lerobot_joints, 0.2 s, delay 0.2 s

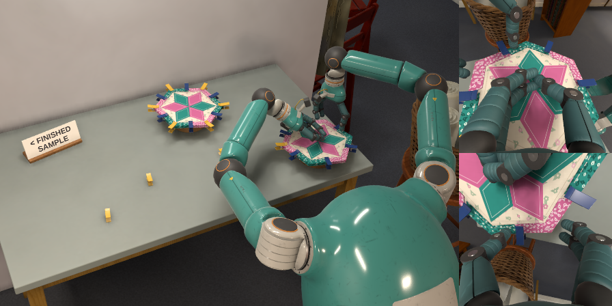R joints 131 69 -93 81 110 -93 25, 579 -255 883, -10 -3 -99, 97 24 -10, 80, tips 0 -49 145, 12 48 147, -12 48 147. L joints 107 22 -47 58 114 -80 33, 521 -175 887, -40 -72 -56, -90 42 11, 0, tips 0 6 144, 12 -4 146, -12 -2 143. Torso joints 324. Base. Camera -693 833 2182, 65 -36 -67, -45 -89 5
{"right_j1.pos": 131.4, "right_j2.pos": 68.5, "right_j3.pos": -93.0, "right_j4.pos": 80.7, "right_j5.pos": 109.7, "right_j6.pos": -93.0, "right_j7.pos": 24.9, "right_grip.pos": 64, "right_thumb_x.pos": 0.0, "right_thumb_y.pos": -49.4, "right_thumb_z.pos": 145.5, "right_index_x.pos": 11.5, "right_index_y.pos": 48.4, "right_index_z.pos": 146.8, "right_middle_x.pos": -11.5, "right_middle_y.pos": 47.6, "right_middle_z.pos": 146.9, "left_j1.pos": 106.8, "left_j2.pos": 22.1, "left_j3.pos": -46.6, "left_j4.pos": 58.4, "left_j5.pos": 113.8, "left_j6.pos": -80.2, "left_j7.pos": 32.7, "left_grip.pos": 0, "left_thumb_x.pos": 0.0, "left_thumb_y.pos": 6.3, "left_thumb_z.pos": 144.0, "left_index_x.pos": 11.5, "left_index_y.pos": -3.7, "left_index_z.pos": 146.0, "left_middle_x.pos": -11.5, "left_middle_y.pos": -1.7, "left_middle_z.pos": 143.3, "t1.pos": 323.9, "forward.pos": 0.0, "left.pos": 0.0, "turn_left.pos": 0.0}

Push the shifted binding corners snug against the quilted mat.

{"right_j1.pos": 133.0, "right_j2.pos": 77.6, "right_j3.pos": -91.4, "right_j4.pos": 94.5, "right_j5.pos": 107.0, "right_j6.pos": -89.0, "right_j7.pos": 32.6, "right_grip.pos": 64, "right_thumb_x.pos": 0.0, "right_thumb_y.pos": -50.3, "right_thumb_z.pos": 145.5, "right_index_x.pos": 11.5, "right_index_y.pos": 48.3, "right_index_z.pos": 146.8, "right_middle_x.pos": -11.5, "right_middle_y.pos": 48.0, "right_middle_z.pos": 146.9, "left_j1.pos": 106.1, "left_j2.pos": 21.8, "left_j3.pos": -47.3, "left_j4.pos": 58.1, "left_j5.pos": 113.2, "left_j6.pos": -80.5, "left_j7.pos": 32.3, "left_grip.pos": 0, "left_thumb_x.pos": 0.0, "left_thumb_y.pos": 4.5, "left_thumb_z.pos": 143.6, "left_index_x.pos": 11.5, "left_index_y.pos": -2.6, "left_index_z.pos": 145.5, "left_middle_x.pos": -11.5, "left_middle_y.pos": -4.6, "left_middle_z.pos": 145.7, "t1.pos": 323.4, "forward.pos": 0.1, "left.pos": 0.0, "turn_left.pos": 0.0}
